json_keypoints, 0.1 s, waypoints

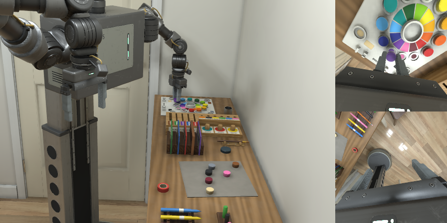R 361 -348 406, 0 0 -100, 0 -100 0, 110. L -21 657 54, 0 0 -100, 93 -38 0, 26. Base. Camera 1106 -1029 833, -53 75 -39, 81 59 5
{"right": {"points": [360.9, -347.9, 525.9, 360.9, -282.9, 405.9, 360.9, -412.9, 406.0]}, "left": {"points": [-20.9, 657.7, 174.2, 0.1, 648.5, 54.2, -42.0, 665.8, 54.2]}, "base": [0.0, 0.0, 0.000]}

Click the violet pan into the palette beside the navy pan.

{"right": {"points": [360.7, -348.6, 525.6, 360.7, -283.6, 405.6, 360.6, -413.6, 405.6]}, "left": {"points": [-20.9, 657.6, 170.1, -11.6, 653.4, 50.1, -30.2, 661.1, 50.1]}, "base": [0.0, 0.0, 0.001]}
